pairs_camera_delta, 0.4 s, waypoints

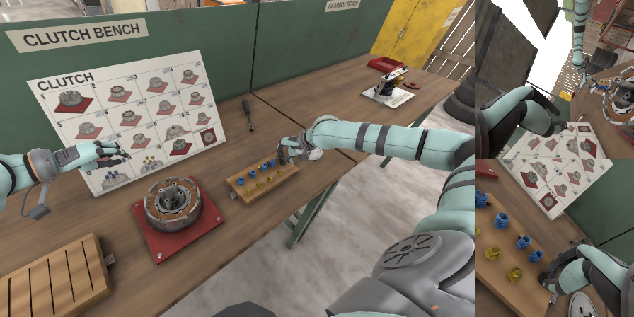R 163 0 722, -5 70 71, -60 -59 54, 10, tips 13 27 104, 20 50 105, 5 48 105. L -276 -1 481, 38 9 92, -74 62 25, 5, tips 13 -27 105, 13 -52 106, 6 -37 62. Base. Head -29 41. Camera 550, 5 -70 -71

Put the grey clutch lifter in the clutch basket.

R: grip=-10 thumb thumb_x=+0 thumb_y=+7 thumb_z=-2 index index_x=+0 index_y=-3 index_z=-1 middle middle_x=+0 middle_y=-4 middle_z=-1 | L: position x=+0 y=+0 z=+0 grip=+1 thumb thumb_x=+0 thumb_y=+0 thumb_z=+0 index index_x=+0 index_y=+0 index_z=+0 middle middle_x=+0 middle_y=+0 middle_z=+0 | base forward=+0 left=+0 turn_left=+0.0
